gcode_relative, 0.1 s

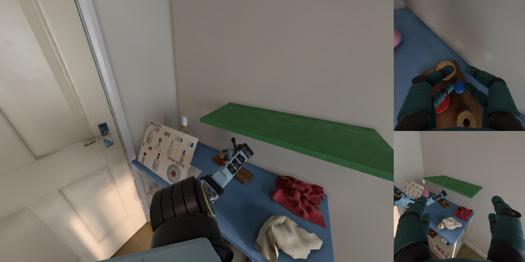R 373 -101 525, 30 95 -11, 95 -28 15, 112, tips 19 -66 131, 19 66 131, -19 66 131, -19 -66 131. L 418 755 62, 0 77 -64, 100 0 0, 19, tips 19 18 131, 19 -17 131, -19 -17 131, -19 18 131. Base. Head 79 28. Camera 70 91 623, 16 87 -47, 98 -19 0

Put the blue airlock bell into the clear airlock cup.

T2 G91 G1 X-3.3 Y-4.6 Z9.7 A-0.3 B-0.1 C-1.5 S18.7
